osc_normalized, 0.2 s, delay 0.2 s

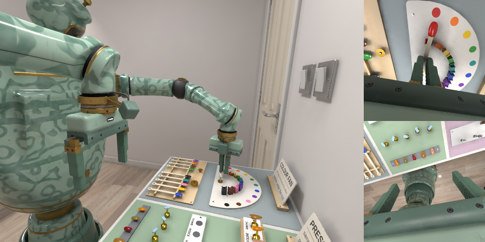R 385 -141 180, 0 0 -100, 0 -100 0, 110. L 592 235 33, -1 0 -100, 99 -17 -1, 7. Base. Camera 653 -420 366, -32 92 -23, 94 34 2

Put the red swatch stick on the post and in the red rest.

[0.000, 0.000, 0.000, 0.000, 0.000, 0.000, -1.00, -0.003, -0.001, -0.022, 0.002, -0.005, -0.006, 0.89, 0.000, 0.000, 0.000]
